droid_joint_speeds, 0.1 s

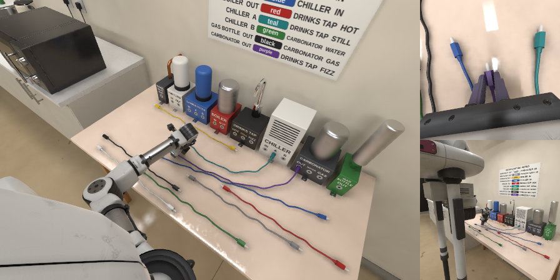R joints -83 73 91 94 -49 -95 -103, 674 396 21, -1 42 -91, 100 5 1, 18. Torso joints 679. Base. Camera 267 -66 829, 54 35 -76, 57 -82 3

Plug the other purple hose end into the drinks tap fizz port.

[0.06, 0.16, -0.22, 0.17, -0.17, -0.18, 0.19, 1.00, 0.000, 0.000, 0.000, 0.00]
